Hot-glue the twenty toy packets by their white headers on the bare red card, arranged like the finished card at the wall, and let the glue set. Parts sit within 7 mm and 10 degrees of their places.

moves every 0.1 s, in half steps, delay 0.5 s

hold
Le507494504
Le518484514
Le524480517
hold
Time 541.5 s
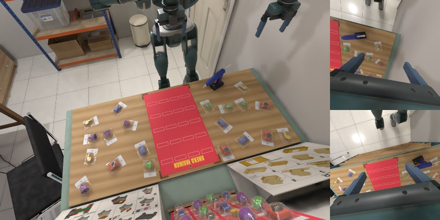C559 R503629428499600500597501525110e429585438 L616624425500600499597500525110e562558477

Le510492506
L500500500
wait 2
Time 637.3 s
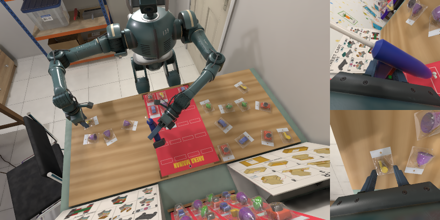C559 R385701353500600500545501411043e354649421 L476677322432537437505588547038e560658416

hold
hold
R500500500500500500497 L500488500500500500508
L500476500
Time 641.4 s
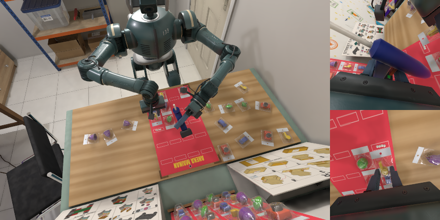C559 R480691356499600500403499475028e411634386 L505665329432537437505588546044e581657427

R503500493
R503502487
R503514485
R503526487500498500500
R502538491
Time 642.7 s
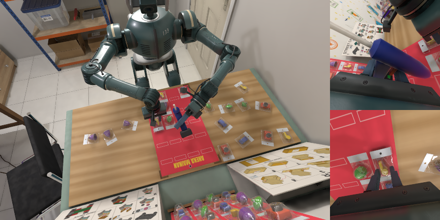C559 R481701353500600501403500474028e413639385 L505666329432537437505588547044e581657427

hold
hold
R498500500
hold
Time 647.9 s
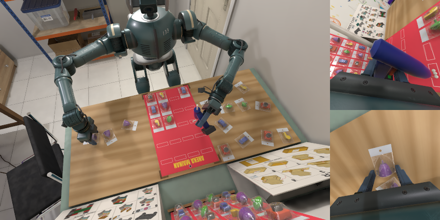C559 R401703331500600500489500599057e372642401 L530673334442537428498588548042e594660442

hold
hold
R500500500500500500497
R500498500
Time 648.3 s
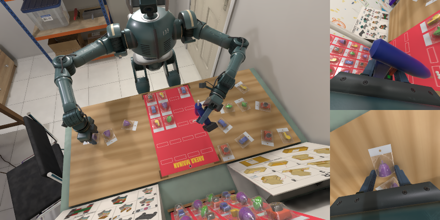C559 R401703332500600500489500599051e372642401 L530666334442537428497588547044e594656441

R500490500 L503500497
R500478500 L508500490500498500500
R500458500500500500497 L516498474500494500500
R502444501 L527498457500490498500
R515452505500494500500 L538500442500488498500
R531470509500488500500 L546500432500486500500
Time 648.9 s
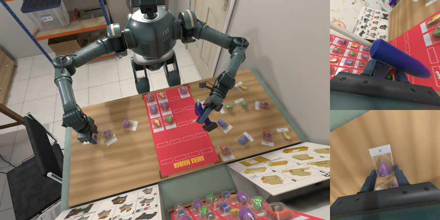C559 R401703332500600500489500599048e372642401 L530665334442537428498588547044e594656441

R557488517500478500500 L549500429500484500500
R582496526500468500500 L548500431500484498500
R600500532500462500500 L542500441500486498500
R609500534500458500500e532488480 L534500453500488498500
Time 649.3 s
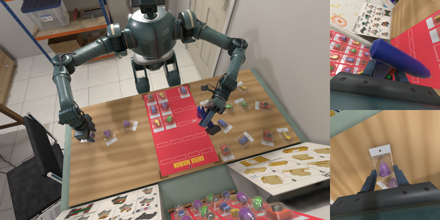C559 R401695332500600500489500599047e373639402 L534665329445538426496588547044e592656439

R611500536500456500500e542484476 L522498470
R611500536500456500500 L509496488498496500500
R611500536500458500500 L503498497
R611500536500458500500
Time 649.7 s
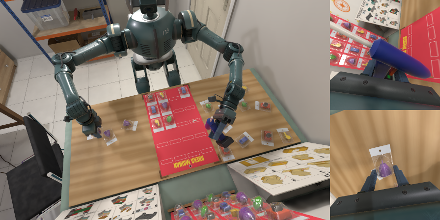C559 R413691335500600500474500596047e375637400 L544665314453538420491588547044e584657430

R611500536500456498500
R609500534500456498500
R611500534500458500500
R611500534500458500500e584490481
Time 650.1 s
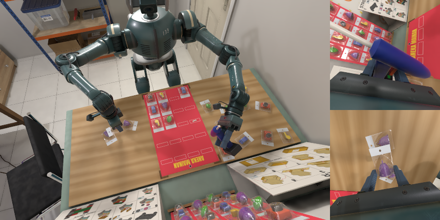C559 R437691342500600500444500583047e383635395 L549665307458537417489588546044e579657426

R611500536500456500500
R611500536500456498500
R611500536500458498500
R609500534500458498500
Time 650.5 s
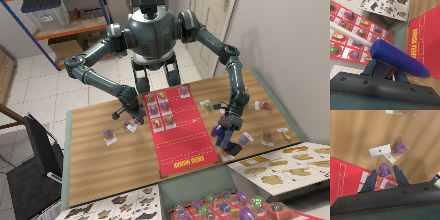C559 R461691350500600500420500560047e397634389 L549665306458537417489588545044e579657426

R611500534500456500500
R611500534500456500500
R606500533500460498500
R597500531500462498500
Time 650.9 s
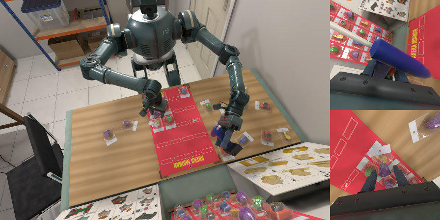C559 R486691358500600500405500531047e416633386 L549665306458537417489588545044e579657426

R575500524500470498500
R553500516500480498500
R527500508500490500500
R509500504498496500500
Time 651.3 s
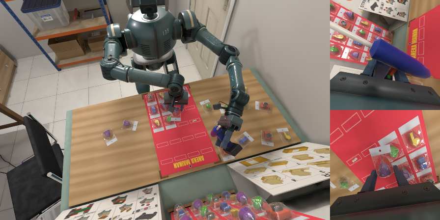C559 R510691365499600500400499499047e438634387 L549665306458537417489588545044e579657426

R502500500
hold
hold
hold
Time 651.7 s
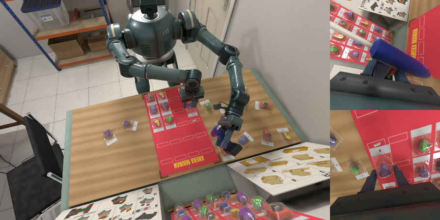C559 R527691370500600501403500477047e455637392 L549665306458537417489588545044e579657426

hold
hold
R501500494
R503504485
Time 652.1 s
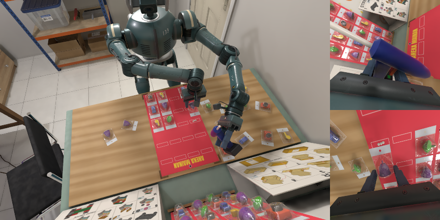C559 R528691371500600500403500475047e456637393 L549665306458537417489588545044e579657426

R504514483
R503526485
R502538491
R501542498
R500538500
R500530500
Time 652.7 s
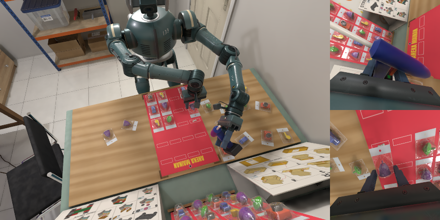C559 R529692369500600500403500475047e457638394 L549665306458537417489588545044e579657426

R500518500
hold
hold
R500504502502500500509
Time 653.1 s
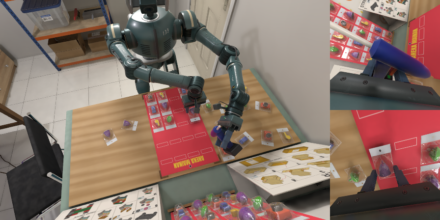C559 R529700367500600500403500475047e458642393 L549665306458537417489588545044e579657426

hold
hold
hold
hold
hold
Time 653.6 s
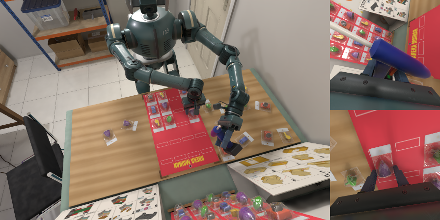C559 R529703367500600500403500475047e458644393 L549665307458537417489588545044e579657426

R500490500
R500476500
R498456500
R496444499
R485454495 L496498499
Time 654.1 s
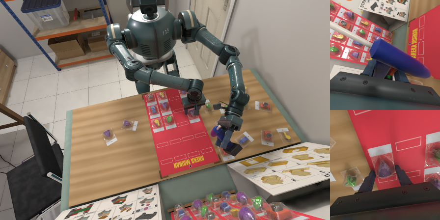C559 R529703367500600501403500475056e458644393 L549665306458537417489588545044e579657426

R468472493500498500505 L487498499
R435488484500494500500 L470498497
R408496476500492498500 L452498495500502500500e488488491
R388500470500492500500 L433498493
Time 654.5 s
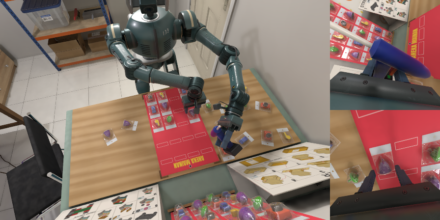C559 R529698367500600500403500475056e458642393 L549665306458537417489588545044e579657426

R378498469500490500500 L422498491500502500500
R376498469500490500500 L420498492500502500500
R375500467498490500500e388492497 L418498492500504500500
R377500467498490500500 L418498492
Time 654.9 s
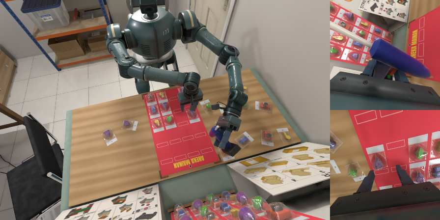C559 R521691365500600500404500473061e450637390 L546665306458537417489588545044e578656425

R378500469500490500500 L418498492500502500500
R376500469500490502500 L416498491500502500500
R376500469500490502500 L418498490500504500500
R378498469500490500500 L420496492
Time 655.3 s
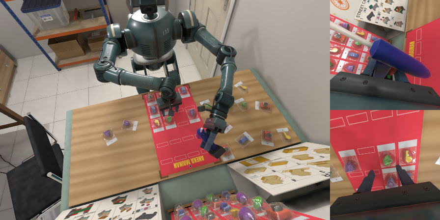C559 R496691359501600500406501466061e425636385 L530666304457537418489588546044e573654422

R377500467500490500500 L420500492500502500500
R378500469500490500500 L421506494
R380500468500490500500e438506533 L427516494500502500500
R382500470499492502500e446504533 L443530495
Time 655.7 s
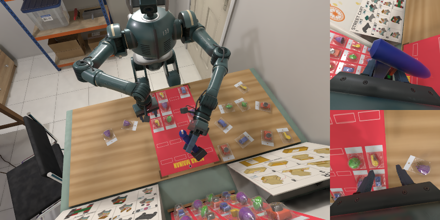C559 R469691352501600499409500459061e402636387 L512666302455537419490588546044e563651417

R393498472498492500500e455506529 L460542497500502500500
R417500478500492500500 L479542499
R443500484 L492532500
R472500492 L500520500
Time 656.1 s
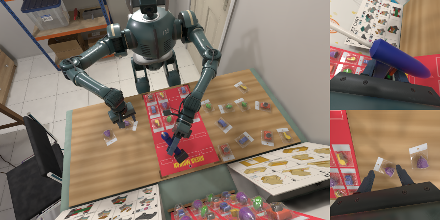C559 R442691345501600500412501452061e384639394 L495666301454538420491588547044e551650413

R489500496 L500506500
hold
hold
hold
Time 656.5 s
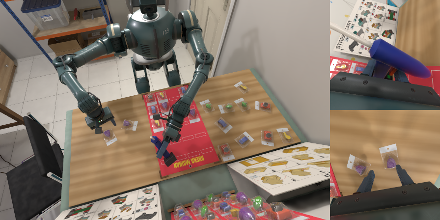C559 R419691339501600500415501447061e374641400 L485674300452537420492588546044e544654411

hold
hold
R500504502500498502500 L502500500500500500490
R500510502
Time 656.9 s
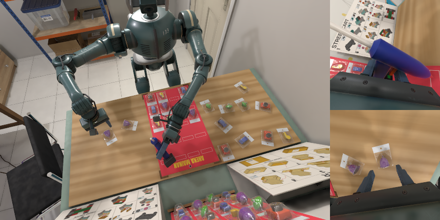C559 R415691338501600500416500446061e373641401 L485677300452538420492588547044e543656411

R500524502 L500500502
R500538500 L502498501
R500546500 L511498504
R500544500500500500495 L522498505500500500490
R500530500 L522498507500500500490
R500518500 L518498506500500500490
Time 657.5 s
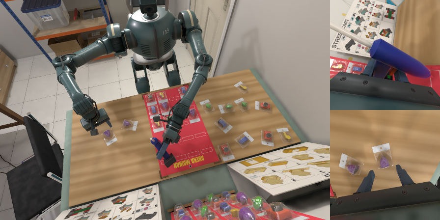C559 R415692338500600500416500446061e373641401 L485677299452538420492588547044e543656411

L509500502500500500490
L504498499500500500490
hold
hold
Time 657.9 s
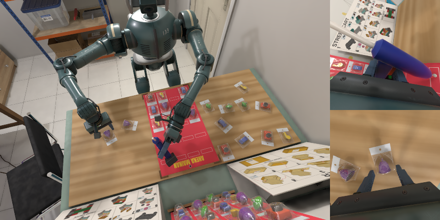C559 R415701338500600500416500446056e373645400 L487677300452538420492588547038e546655412

R500500500500500500497 L500490500500500498508
L500476500
R500500500500500500497 L500458500500500500508
L500446500
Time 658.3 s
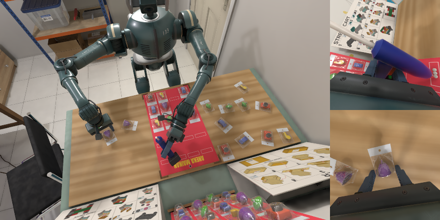C559 R415703338500600500416500446056e373645400 L490677301452537420491588547038e548655412

R500500502500500500497 L500456500500500500508
L500472500
R500500500 L500490500500500500508
R500500500500500500497
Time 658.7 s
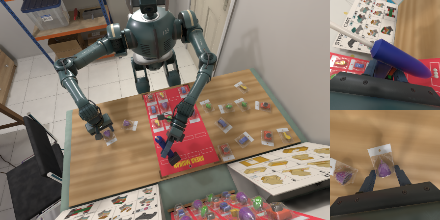C559 R415703338500600500416500446053e373645400 L490675301453538420492588546040e548654412

hold
hold
hold
R500498500 L502498501
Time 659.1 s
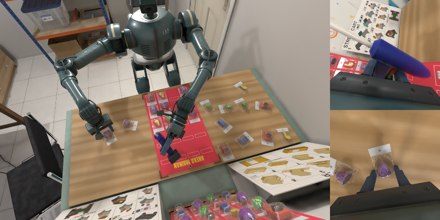C559 R415703338500600500416500446049e373645400 L490666301453538420492588547043e548650412

R500490500500500500497 L505498503
R500478500 L513498503
R500458500 L528498508
R504442499 L548500513
R516452500 L570498517
R533472501500504500500 L579498521
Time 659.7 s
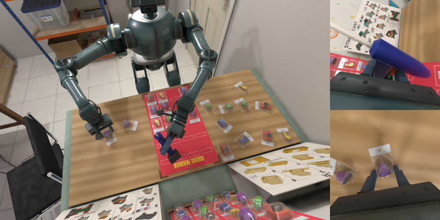C559 R415703338500600500416500446048e373645400 L490666301453538420492588546044e548650412

R560488501500508500500e532482480 L577500521
R586494500500512500500 L568502519e550500521
R607498500500514500500 L550500513e535500517
R615500500500516500500 L530498507
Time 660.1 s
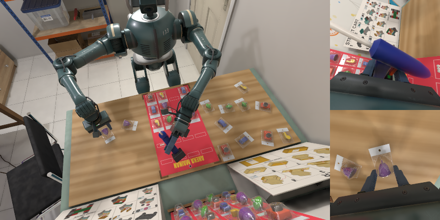C559 R416695338500600500416500446047e373643400 L496666302453538420492588546044e554650414

R617500500500516500500 L511498504
R617502501502516500500
R619500501500516500500
R619498501500516500500
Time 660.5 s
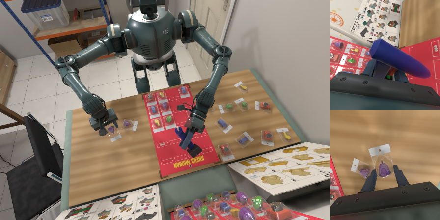C559 R428691338500600500413500450047e380640396 L512666307453537420492588546044e568651419

R613498500500514498500
R600500499500512498500
R574500499500510500500
R549500501500508500500
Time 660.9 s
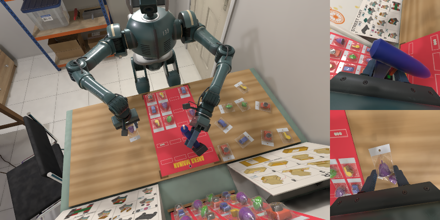C559 R453691338500600500408500461047e397638388 L516666308453538420492588546044e570651421

R525500500
hold
hold
hold
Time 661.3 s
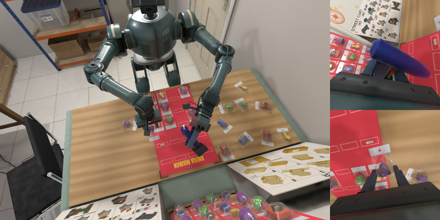C559 R478691338500600500404500471047e418638384 L516666308453538420492588546044e570651421

hold
R502500491
R503502485
R504514483500502500500 L502500500
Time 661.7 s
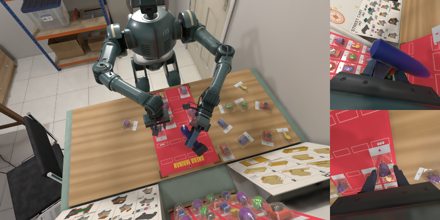C559 R485691338500600500403500475047e425638384 L516666308453538420492588546044e570651421

R503526485
R502538491
R501544496
R500540498
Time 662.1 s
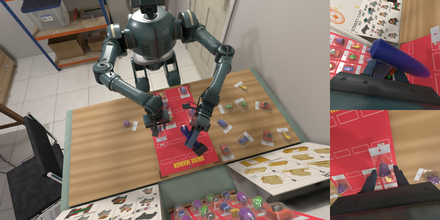C559 R485691337500600500403500475047e426639384 L516666308453538420492588546044e570651421

R500532500
R500518500
R500508500
hold
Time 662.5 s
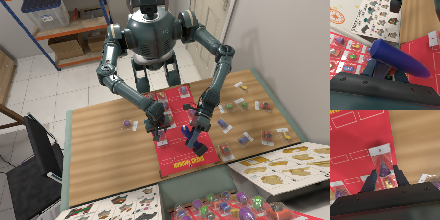C559 R485698334500600500403500476047e429642384 L516666307453538420492588546044e570651421

R500504500500500500509
hold
hold
hold
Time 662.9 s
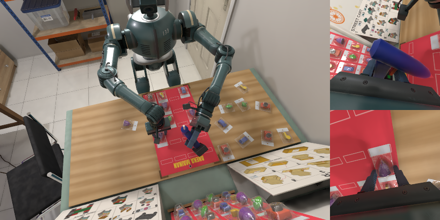C559 R485703334500600500403500475047e429645384 L516666308453538420492588546044e570651421

hold
hold
R500490500 L503498495500496500500
R500478500 L509496488500492500500
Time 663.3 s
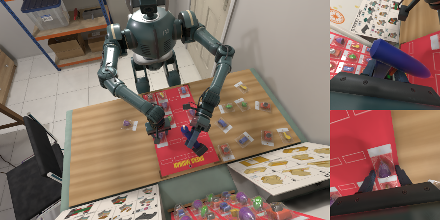C559 R485704334500600500403500475056e429645384 L516666307453538420492588546044e570651421

R500456502 L522496470496482501500
R497442503500498500500 L536496453494470501500
R485450506500494500500 L548502444492460502500
R465470510500486500505 L555510444492458502500
R436488517500474500500 L547524456492464502500
R409496523500462500500 L536536471494474501500
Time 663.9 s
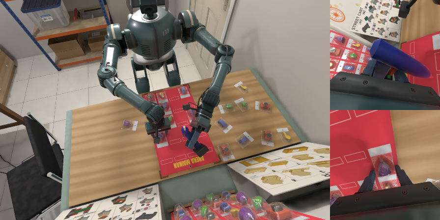C559 R485701334500600500403500475056e429644384 L517666306455538419491588546044e570650420

R390498530500452500500e380494515 L519540485496486501500
R380500532500448500500e377496527 L507532494498494500500
R376502533498446499500e377502537 L502516500
R380502530497446497500
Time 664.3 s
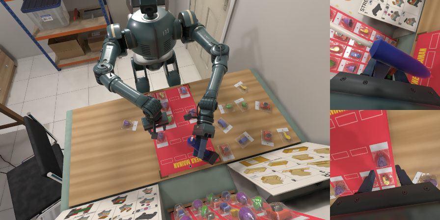C559 R482692335500600500404500470061e424639384 L527667295477533408478590538044e562646417

R402500521491446488500 L500500502
R428500508482448475500
R462500505476448458500
R490496509475450444500
